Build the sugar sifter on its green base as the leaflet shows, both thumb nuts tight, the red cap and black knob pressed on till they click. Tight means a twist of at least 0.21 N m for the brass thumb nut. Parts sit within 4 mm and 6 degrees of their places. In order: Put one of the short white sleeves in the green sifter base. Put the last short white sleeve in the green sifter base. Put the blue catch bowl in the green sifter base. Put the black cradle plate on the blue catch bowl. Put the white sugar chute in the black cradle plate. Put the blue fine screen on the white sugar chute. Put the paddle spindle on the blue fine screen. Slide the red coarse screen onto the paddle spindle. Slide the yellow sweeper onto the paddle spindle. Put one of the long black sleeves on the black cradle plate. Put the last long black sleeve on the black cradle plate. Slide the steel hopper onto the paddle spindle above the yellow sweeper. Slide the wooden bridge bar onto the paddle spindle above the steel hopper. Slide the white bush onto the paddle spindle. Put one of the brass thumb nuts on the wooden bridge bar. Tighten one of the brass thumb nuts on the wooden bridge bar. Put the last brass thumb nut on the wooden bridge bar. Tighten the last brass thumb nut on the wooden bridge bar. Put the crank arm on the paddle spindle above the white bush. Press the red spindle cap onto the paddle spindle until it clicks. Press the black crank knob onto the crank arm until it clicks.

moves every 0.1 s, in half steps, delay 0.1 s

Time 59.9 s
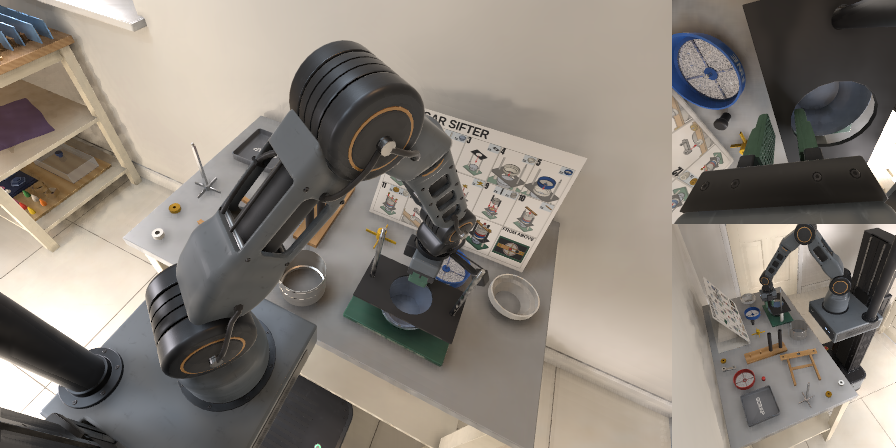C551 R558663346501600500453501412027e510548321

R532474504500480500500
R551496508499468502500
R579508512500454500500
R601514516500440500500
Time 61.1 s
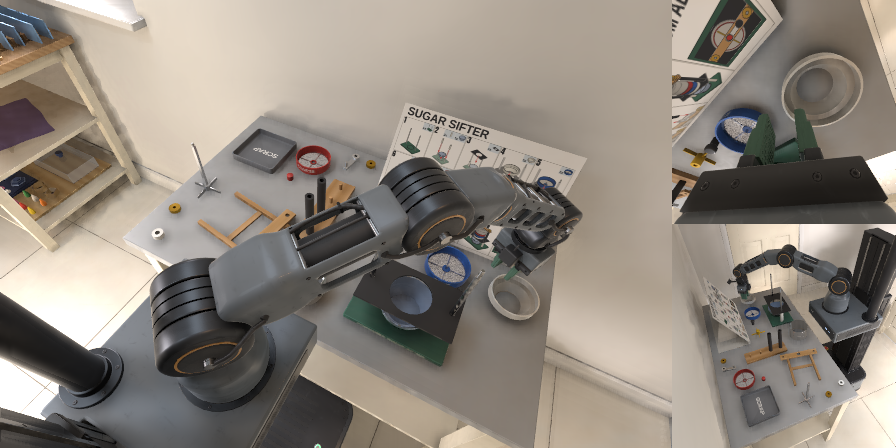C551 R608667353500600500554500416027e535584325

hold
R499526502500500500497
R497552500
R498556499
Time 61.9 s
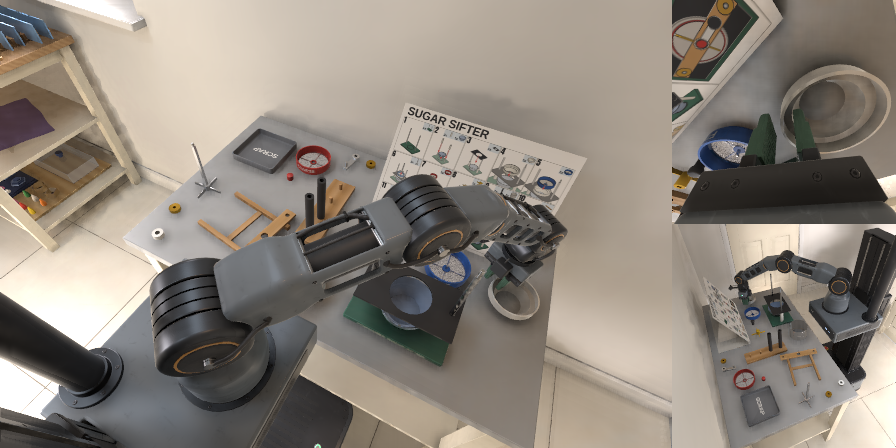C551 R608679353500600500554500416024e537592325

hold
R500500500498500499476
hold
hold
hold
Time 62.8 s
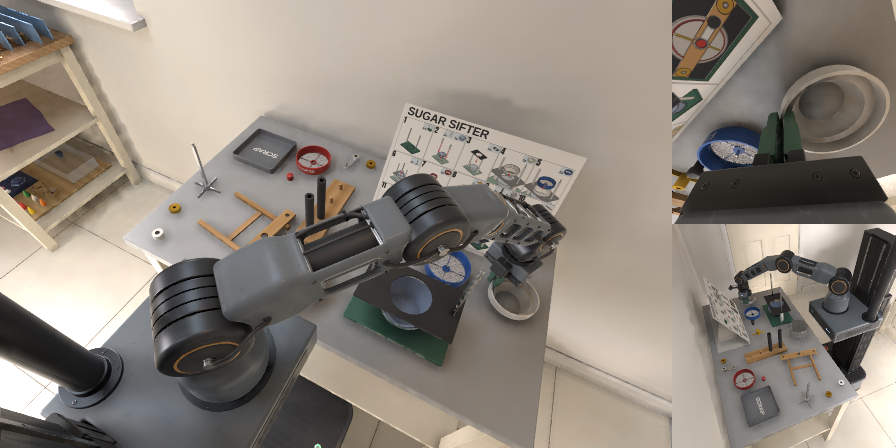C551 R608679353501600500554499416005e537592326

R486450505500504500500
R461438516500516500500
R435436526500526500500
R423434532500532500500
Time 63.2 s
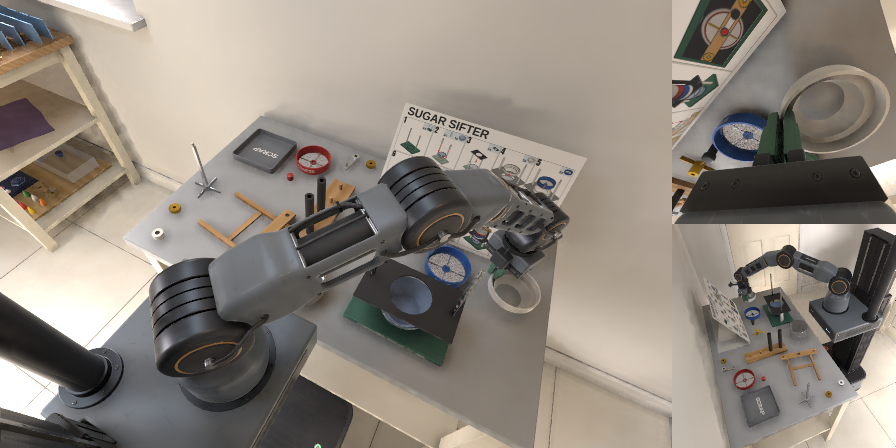C551 R602668356501600500547500412005e531576327

R419434532502534501500
R412438521500536503500
R406446509499538502500
R404464488499540502500
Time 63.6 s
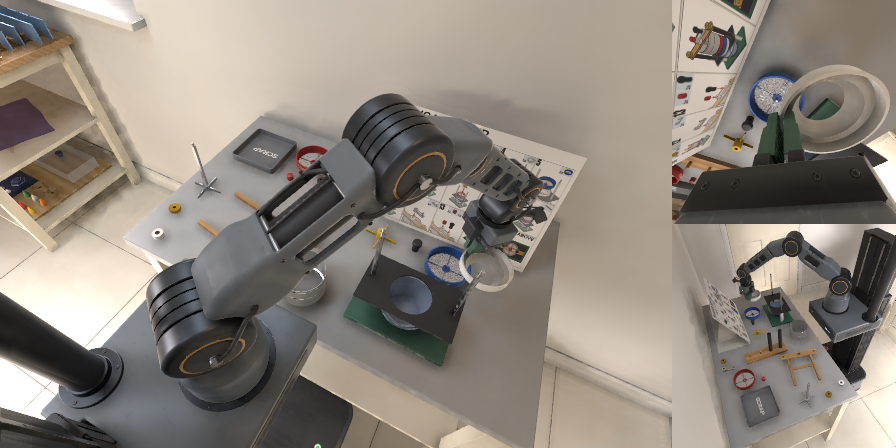C551 R586656361501600501526500403005e522562327

R402480467500542500500
R406494449500542500500
R413502442500540503500
R433506452500532503500
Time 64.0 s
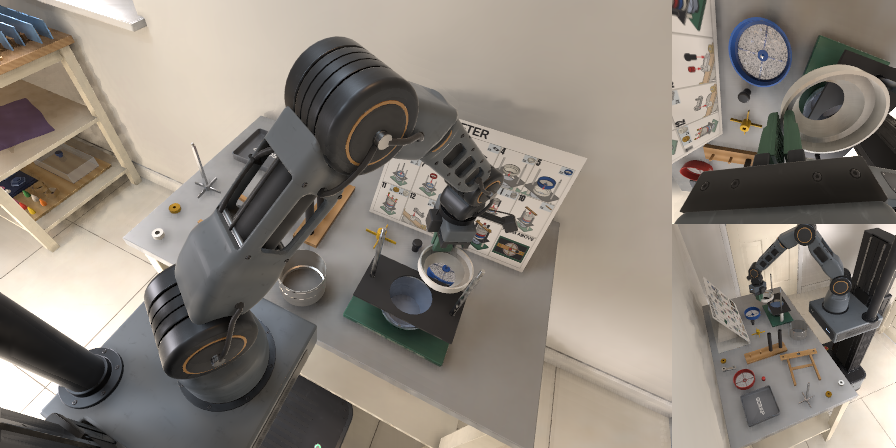C551 R565651355502600500494500400005e508547322

R454504465499522502500
R476502482499512502500
R492502494500504500500
hold
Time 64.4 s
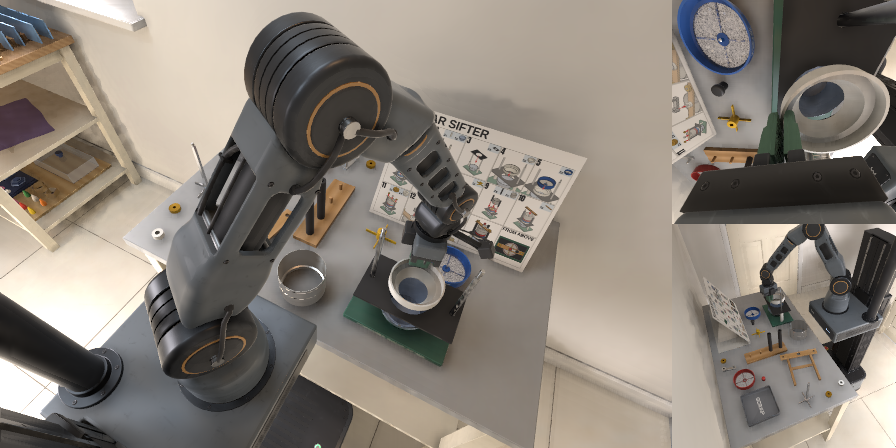C551 R554652347501600500477501403005e502542318

hold
R500522500497500500500
R501542498
R503542500
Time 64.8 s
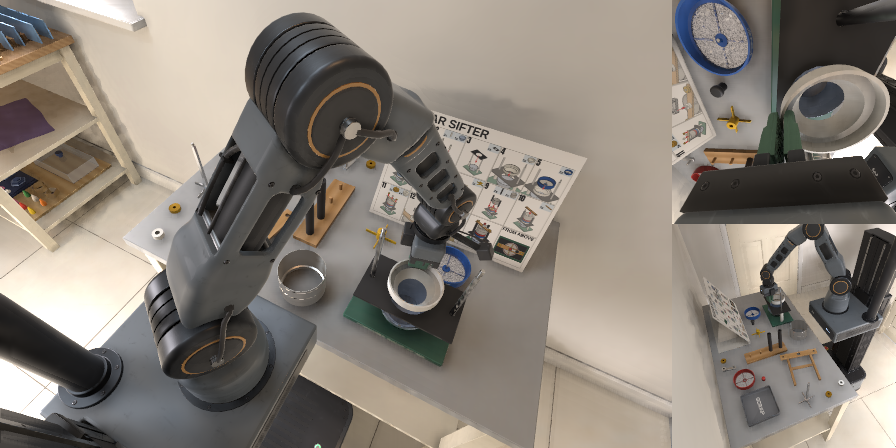C551 R554654347501600500476500403005e503543318

R500532500
R500518500
hold
hold
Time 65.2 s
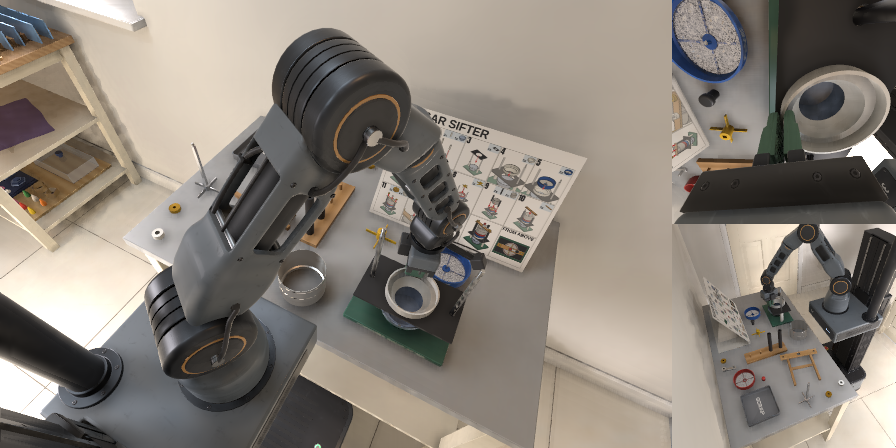C551 R554661347500600499476499403005e507546321

R500502500500500500520
hold
hold
hold
hold
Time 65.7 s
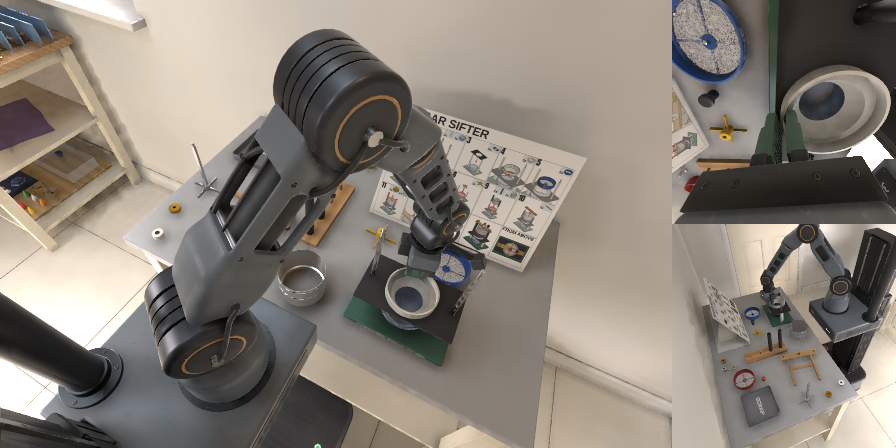C551 R554661347500600499476499403014e507546321

hold
R500496500
R503478502
R505462506
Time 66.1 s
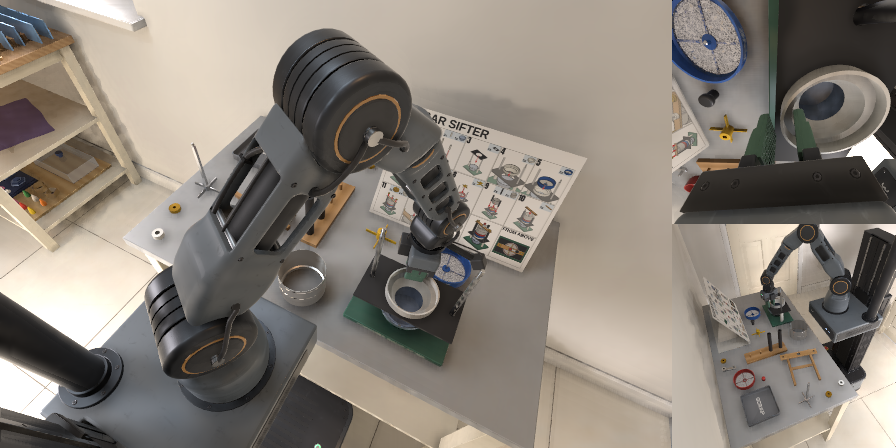C551 R554660347500600499476499403025e507546321

R512468517
R522486527500498500500
R533506540500490500500
R542520551500480500500
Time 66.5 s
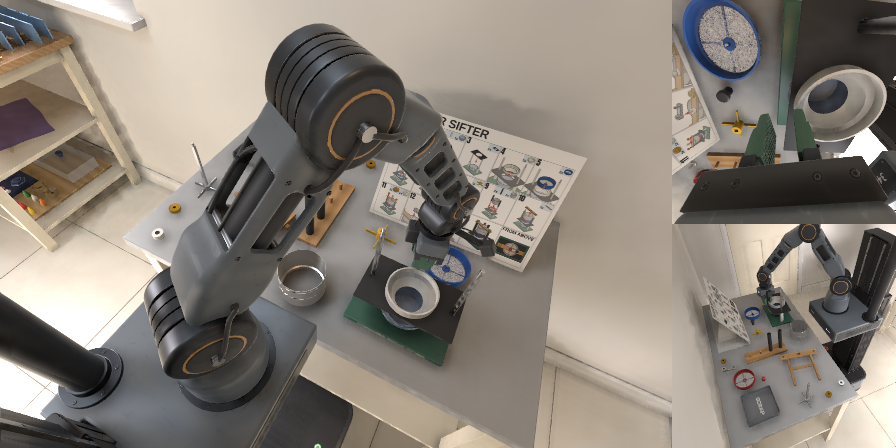C551 R558655352500600499478500402025e505545321

R552536561500468500500
R560548570501456498500
R559552572501450498500
R554550565503452500500
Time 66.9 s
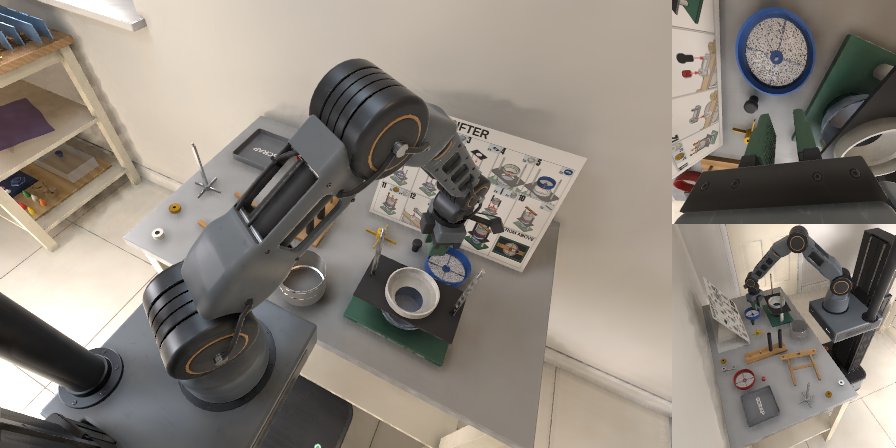C551 R570664366501600499506499400025e515556329

R542540551503462500500
R529528534501474498500
R516514519501486498500
hold
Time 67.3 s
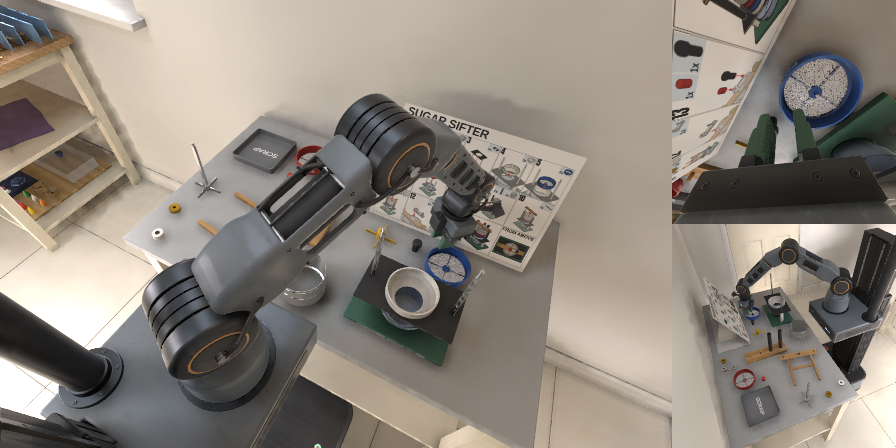C551 R578671376501600500531500405025e522570337

hold
hold
R501526498
R500552497
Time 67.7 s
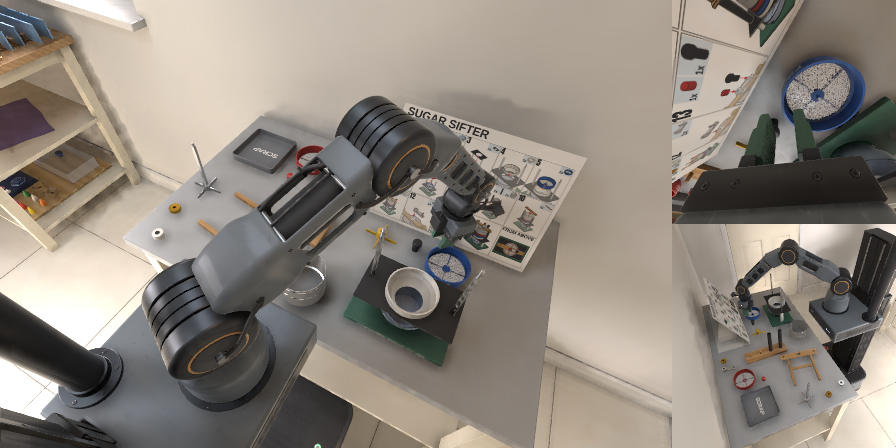C551 R578672376501600501531500405025e522571337

R500556497
R500544500
R500526500
hold
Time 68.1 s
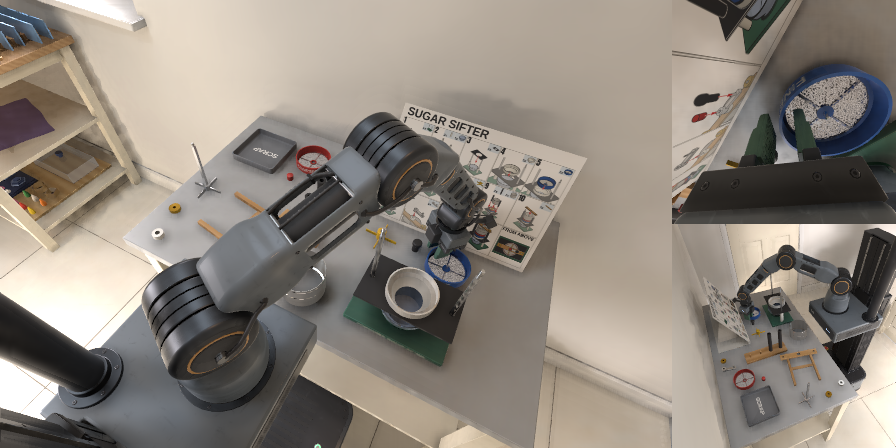C551 R578683376501600500531500405025e525578339

hold
hold
R500500500500500500475
hold
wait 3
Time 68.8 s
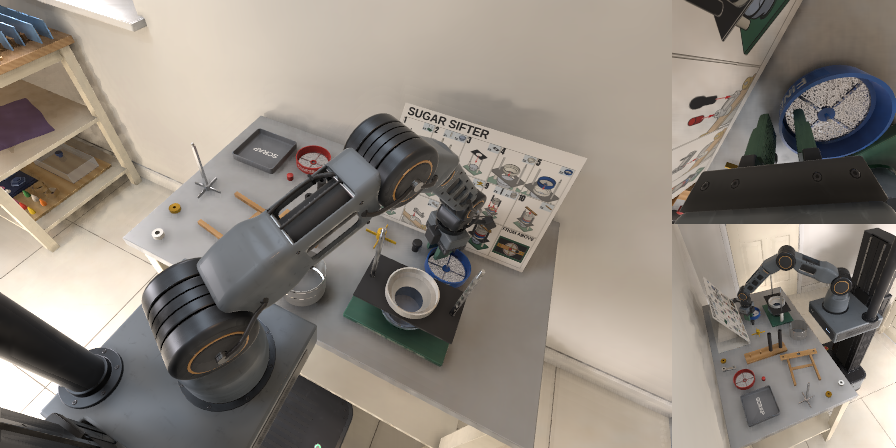C551 R578683376501600501531500405019e525578339

hold
hold
hold
R500496500
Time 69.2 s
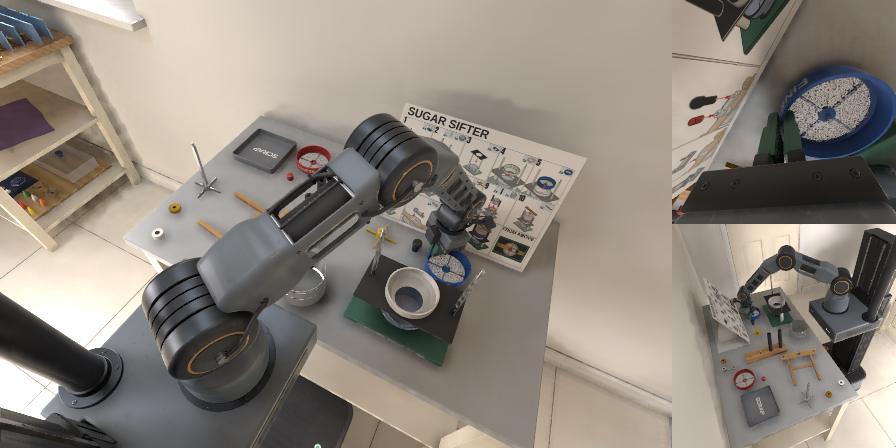C551 R578683376501600501531500405005e525578339

R498474499500502500500
R495446496500504500500
R488420486500508500500
R482406477500512500500
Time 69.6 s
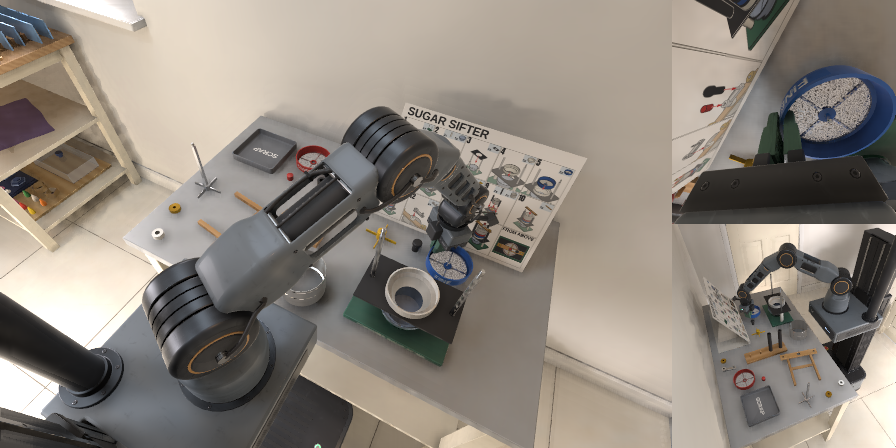C551 R578677375501600501530500405005e524574338

R476400469499516502500
R469408464499520502500
R456434449499528502500
R442462434499536502500
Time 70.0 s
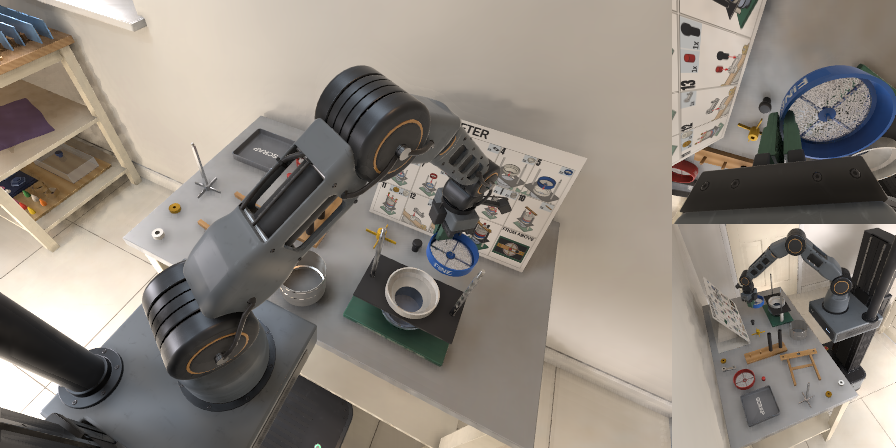C551 R571655368501600501515501401005e512553328

R435484424500542500500
R435496424500542500500
R447500438499534502500
R462500454499526502500
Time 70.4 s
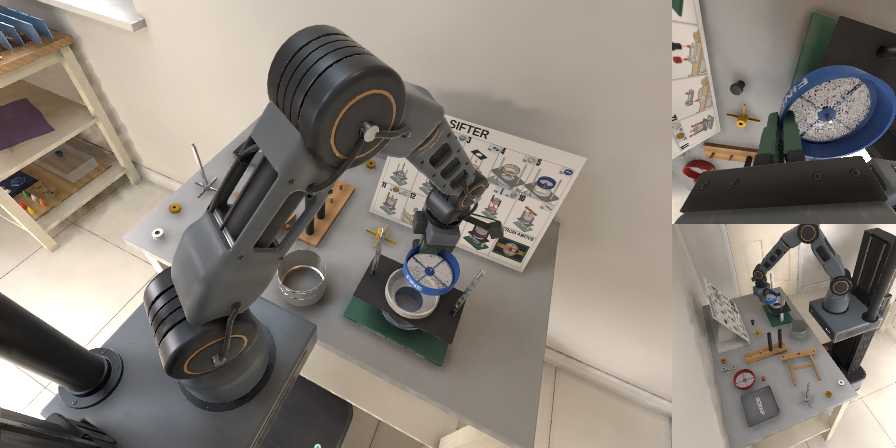C551 R559652353502600501488501401005e505544321

R481502476
R495500494
R500500500
hold
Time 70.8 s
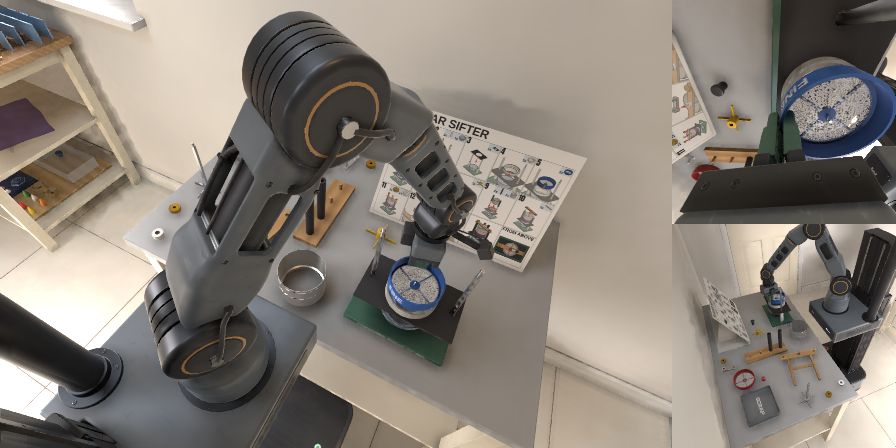C551 R554652347501600501477501403005e501542318

hold
R500504500
R500510500
R500512500
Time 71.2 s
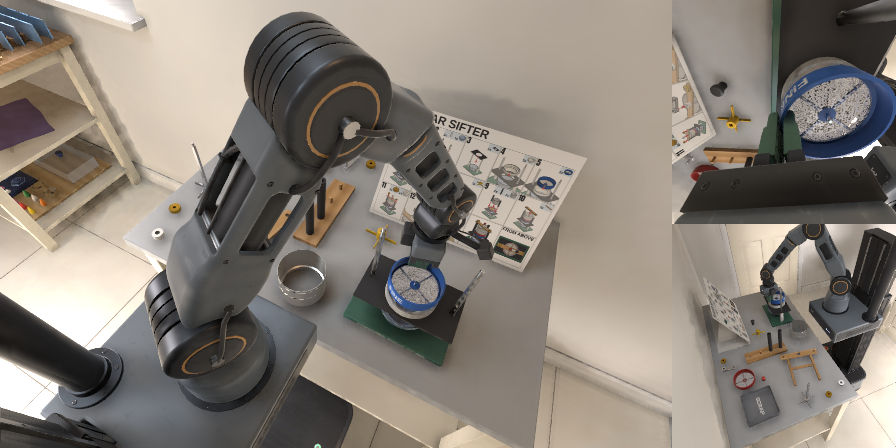C551 R554652347501600501477501403005e502542318

R500510500
R498510499
R498510499
R500510500
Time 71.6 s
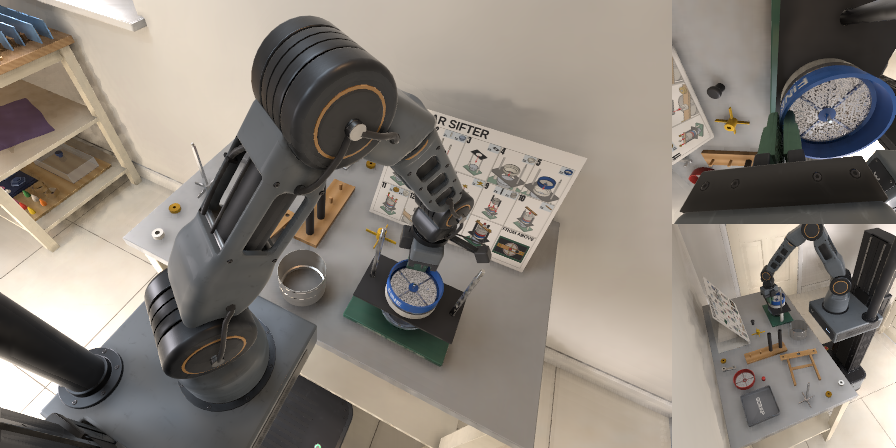C551 R553655347501600501477501403005e503543318

R500508500
R500508500498502499500
R500508500
R500506500500500500500
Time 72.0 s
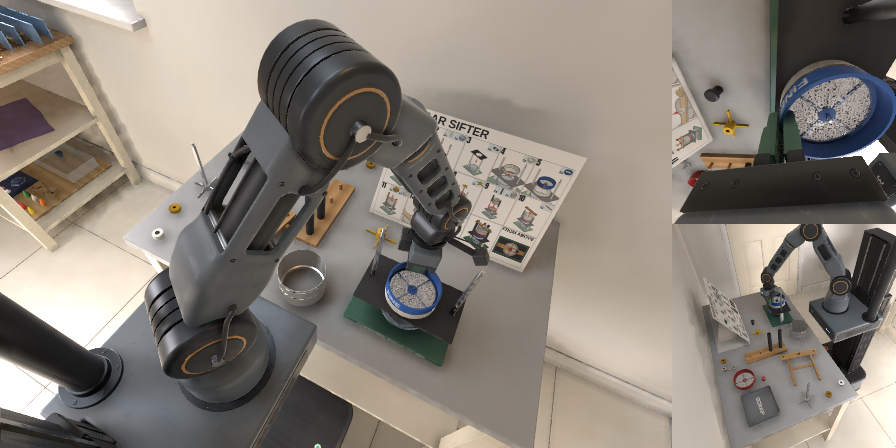C551 R553657347501600500476500403005e504544319

R500500500
hold
hold
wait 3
R500500500500500500521
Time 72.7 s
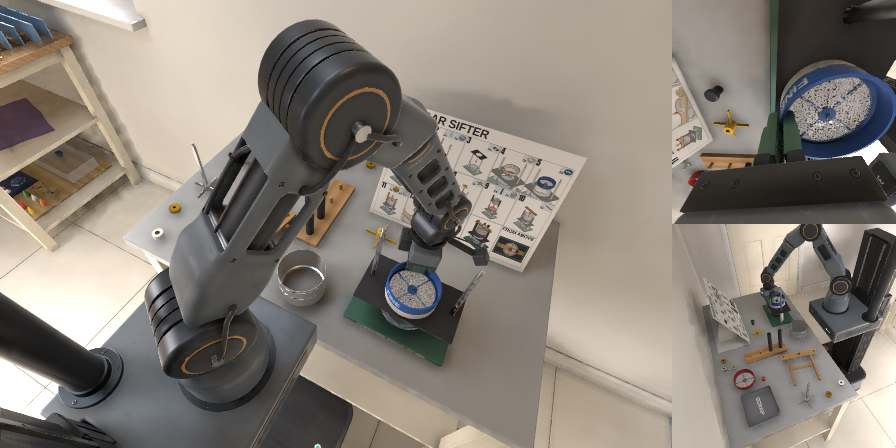C551 R553657347501600500476500403005e504544319

hold
hold
hold
hold
hold
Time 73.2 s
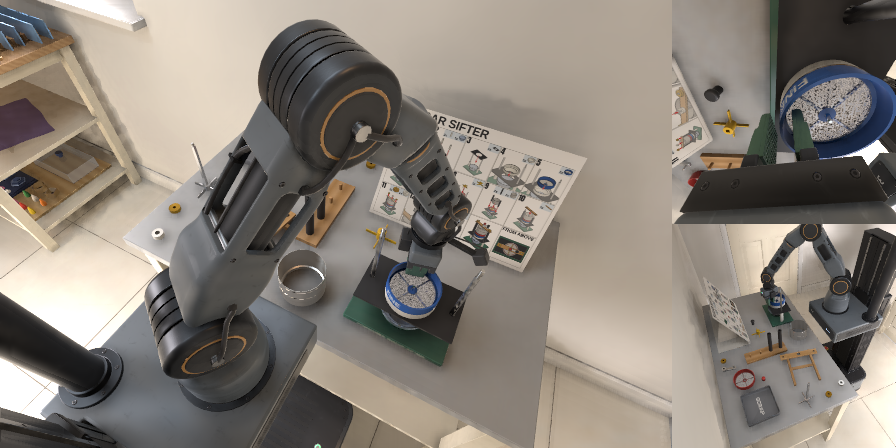C551 R553657347501600500476500403025e504544319

R499486502
R494460508
R478446526
R455452556500502500500
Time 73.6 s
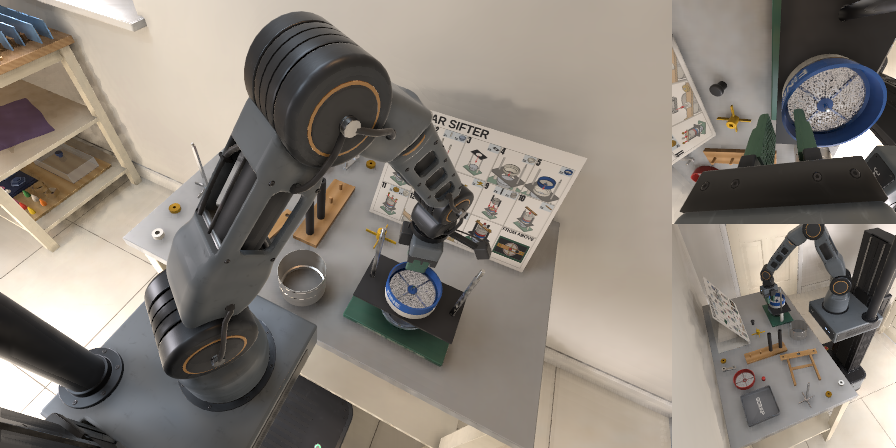C551 R552651348501600500476501403026e502542318

R434462575500504500500
R417472578500504500500
R403480572502504501500
R397490568502504501500
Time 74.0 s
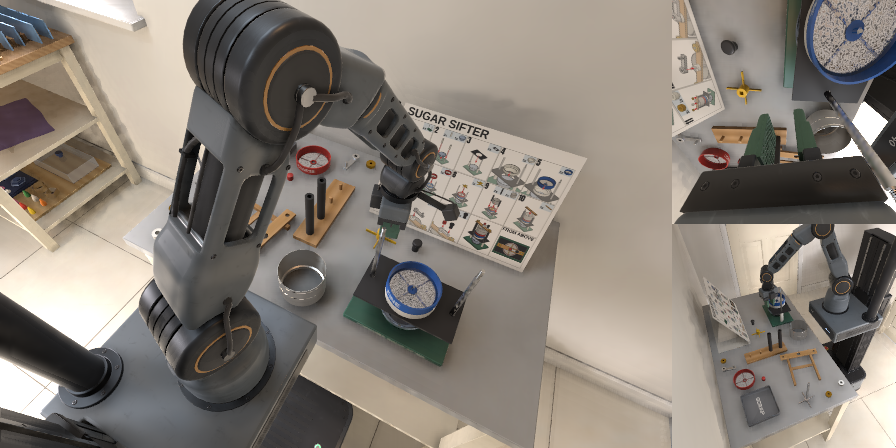C551 R536643364502600500474501403026e491538320

R393496562502504501500
R392500561500504503500
R392500561499504502500
R390500560500504500500
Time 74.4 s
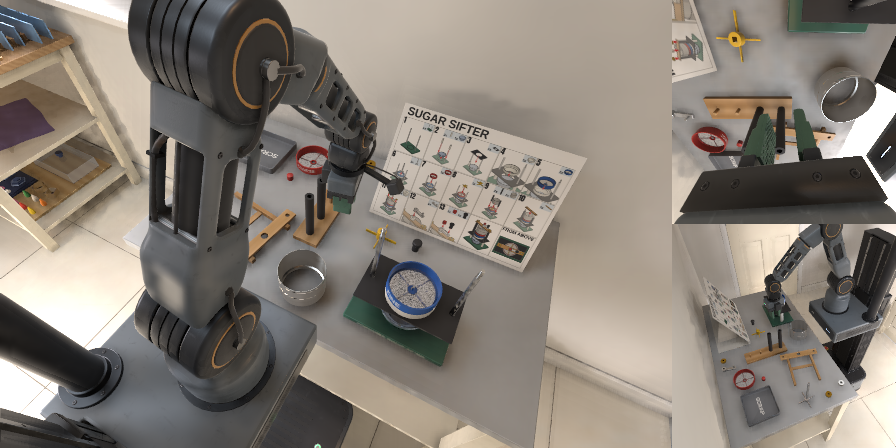C551 R510642380501600500470500404026e480536324

R389498562502504501500
R390498563502504501500
R392500561500504503500
R392500561500504503500
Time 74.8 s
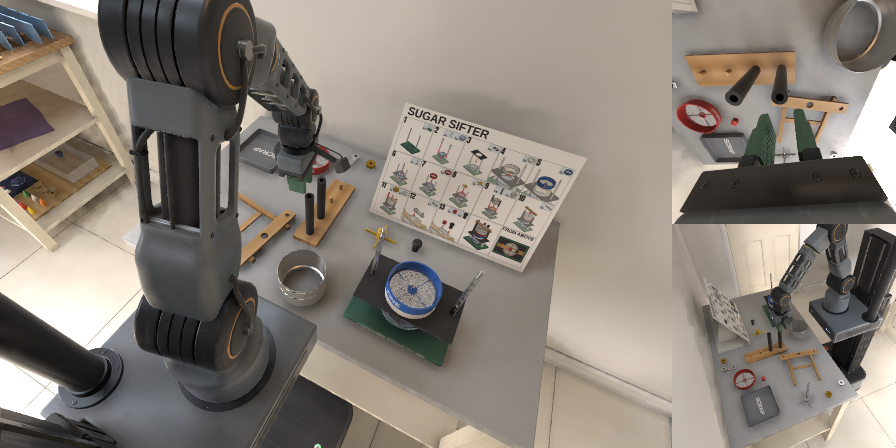C551 R488642392501600500468501405026e474537328

R392500561502504501500
R392500561502504501500
R390500563500504503500
R389500562500504503500
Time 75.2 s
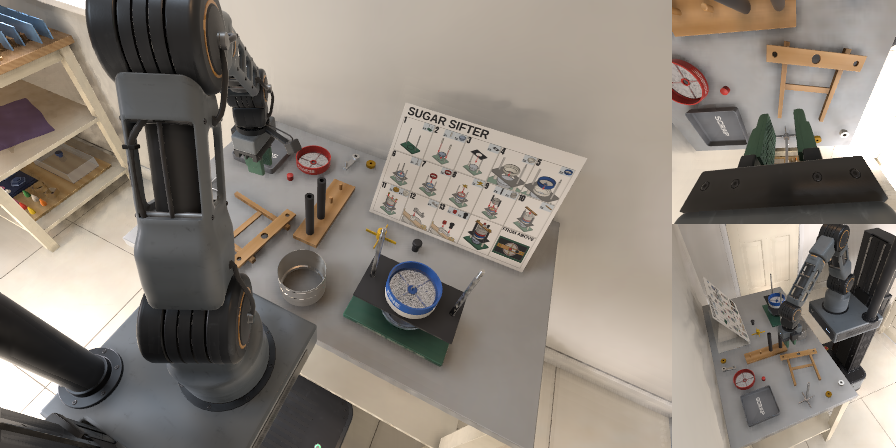C551 R464641405501600500465501406026e466540336

R390500563502504501500
R390500563502504501500
R392500561502504501500
R393502560502504501500
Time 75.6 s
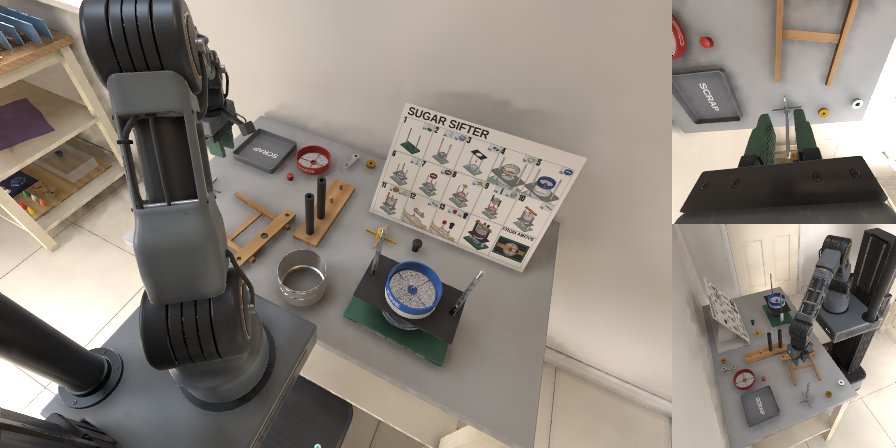C551 R440641419500600501462501407026e456548346

R406502552499504502500
R430502540499504502500
R459500524502502501500
R483500510
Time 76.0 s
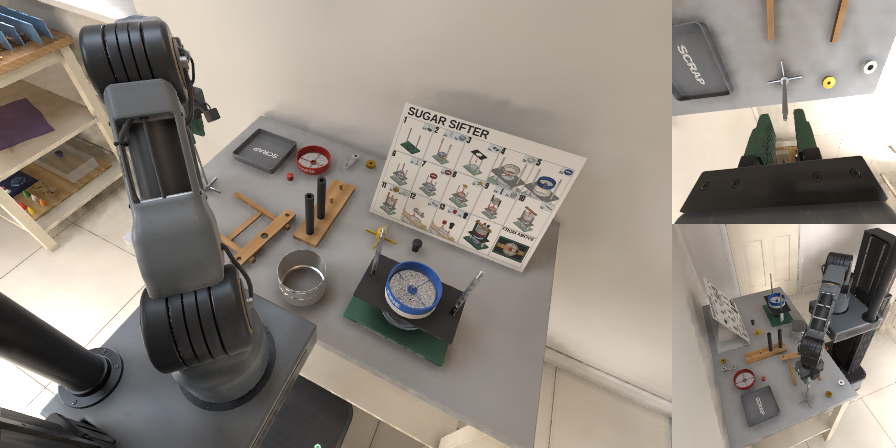C551 R421641429500600500460500409026e446559355

hold
hold
R502522501
R501542498500502500500
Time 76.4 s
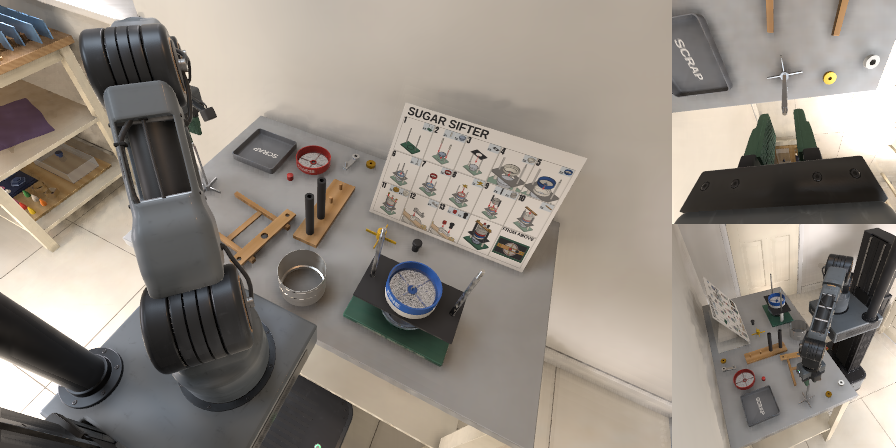C551 R420641429500600501460501409026e446559355

R501552498
R501550498
R501544498
R500532500
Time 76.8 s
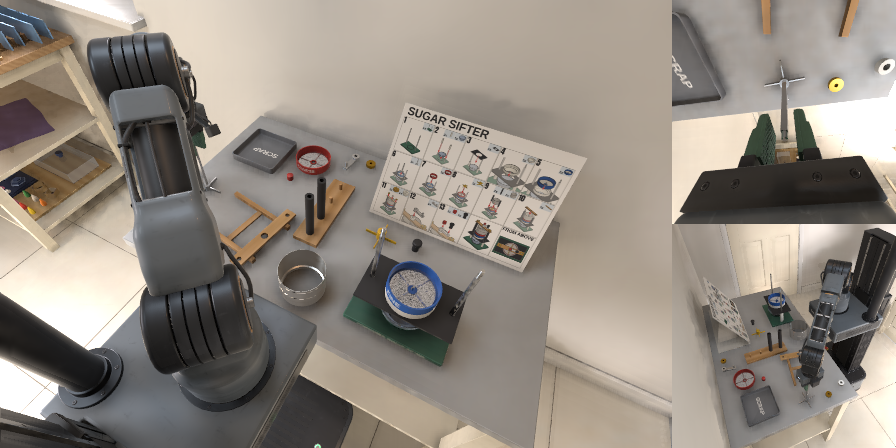C551 R421653429500600500459500409026e445563358

R500516500
R500504500
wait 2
R500500500500500500474
hold
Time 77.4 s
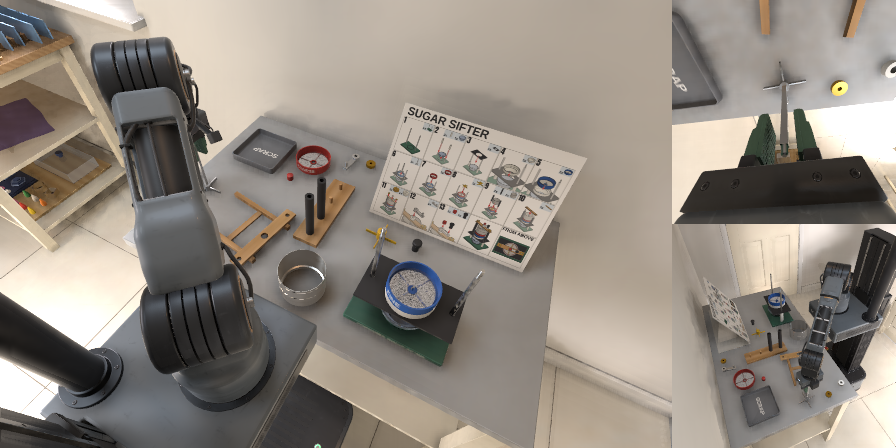C551 R421656429500600501459501409026e445565359

hold
hold
hold
hold
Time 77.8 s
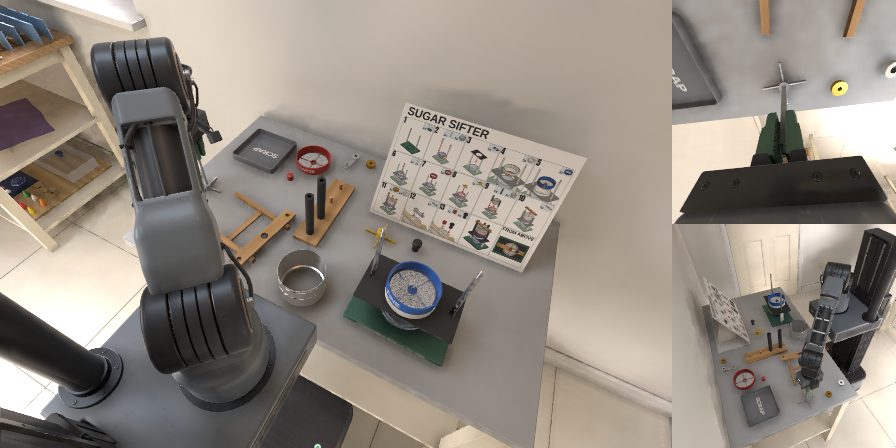C551 R421656429500600501459501409008e445565359

R503494500
R507474498
R515454494
R540446480
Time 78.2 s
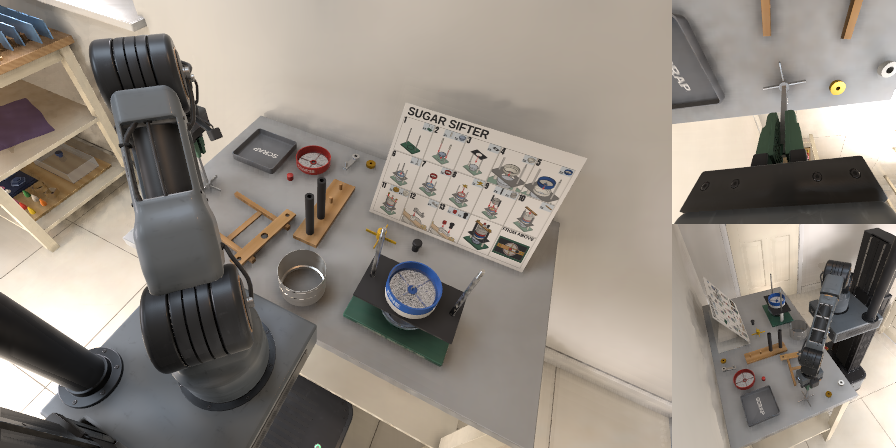C551 R422651428500600501459501409007e446562357

R568448469
R584450461500502500500
R590452457
R591450456
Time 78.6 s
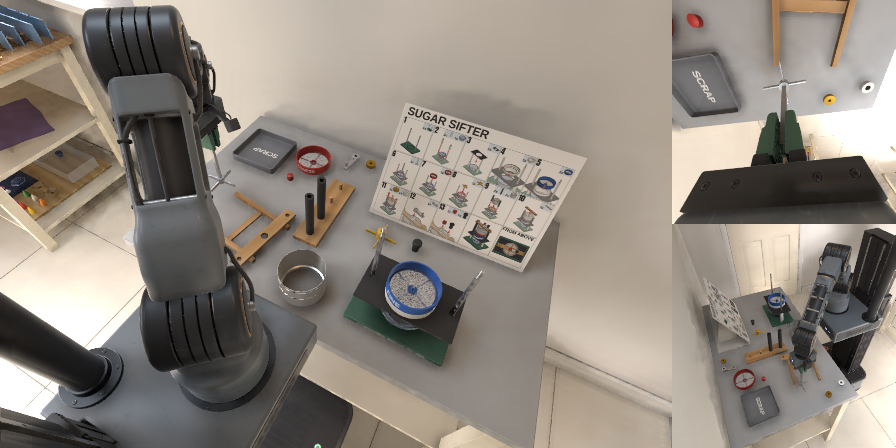C551 R437641421500600501458501409007e453552350

R590450457500502500500
R590452457
R591452458
R591450458498502499500
